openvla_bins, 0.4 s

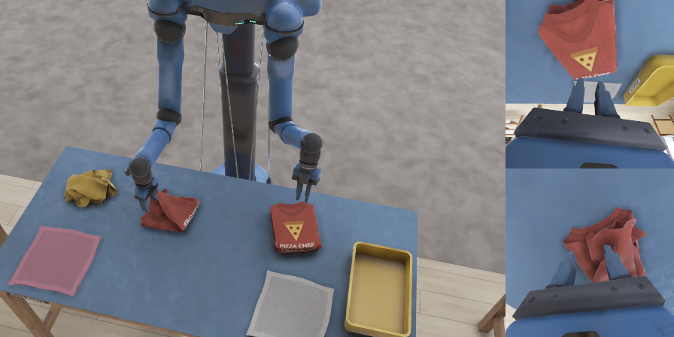R -413 138 1968, 0 64 76, 45 -68 58, 52. L 189 109 1856, -10 90 43, 93 25 -29, 23. Base. Camera 1691, 1 -64 -77

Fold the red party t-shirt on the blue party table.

129 132 131 130 118 121 140 128 128 128 128 128 128 62 128 128 128
